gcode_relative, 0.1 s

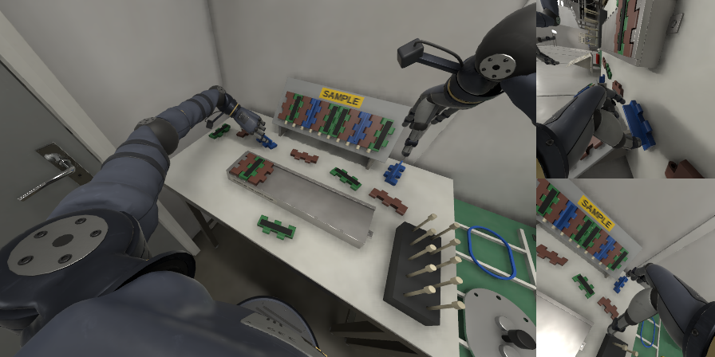R 569 -81 273, 0 0 -100, 100 0 0, 96, tips 15 -12 123, 21 106 124, 4 106 125, -13 107 122, -28 104 102. L 666 376 51, 57 -24 -79, 39 92 0, 52, tips 15 -1 125, 15 -92 126, 6 -44 74, -10 -40 66, -21 -39 59. Base. Head 29 50. Camera 118 37 524, 57 31 -76, 48 -88 0

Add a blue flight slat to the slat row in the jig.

T2 G91 G1 X0.5 Y0.9 Z-9.0 A0.0 B0.0 C0.0 S51.7
